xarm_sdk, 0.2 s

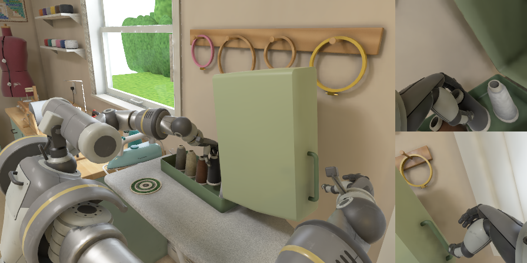R 697 -477 1150, 48 78 -40, 88 -44 19, 44, tips 12 11 104, 18 68 105, 4 68 105, -10 68 102, -24 70 91. L 767 -9 1011, 13 -21 -97, -99 2 -13, 39, tips 13 -13 105, 18 -64 105, 3 -65 105, -10 -58 103, -23 -59 92. Camera 81 -680 1478, 63 70 -34, 75 -66 1
right.set_servo_cartesian([697.0, -477.2, 1149.7, 154.9, -63.8, 86.1])
right.set_gripper_position(465)
right.move_thumb(12.3, 11.2, 104.4)
right.move_index(17.7, 68.0, 104.9)
right.move_middle(3.5, 67.8, 105.2)
right.move_ring(-10.1, 68.0, 101.9)
right.move_little(-23.7, 69.6, 91.3)
left.set_servo_cartesian([766.6, -9.2, 1010.6, -172.1, -11.9, -92.8])
left.set_gripper_position(409)
left.move_thumb(12.9, -13.1, 104.5)
left.move_index(17.6, -63.9, 105.3)
left.move_middle(2.9, -64.9, 105.1)
left.move_ring(-10.4, -58.5, 102.6)
left.move_little(-23.0, -59.5, 91.7)

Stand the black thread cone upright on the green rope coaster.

right.set_servo_cartesian([696.8, -477.3, 1149.6, 155.0, -63.8, 86.1])
right.set_gripper_position(466)
right.move_thumb(12.7, 10.7, 104.4)
right.move_index(17.8, 67.5, 105.4)
right.move_middle(3.5, 67.9, 105.2)
right.move_ring(-10.1, 68.2, 101.9)
right.move_little(-23.6, 69.7, 91.2)
left.set_servo_cartesian([750.6, -3.8, 1051.6, -172.1, -11.9, -94.3])
left.set_gripper_position(256)
left.move_thumb(14.1, -31.2, 101.4)
left.move_index(17.1, -52.6, 103.4)
left.move_middle(3.3, -58.6, 104.0)
left.move_ring(-10.4, -57.9, 102.6)
left.move_little(-23.0, -59.2, 91.7)
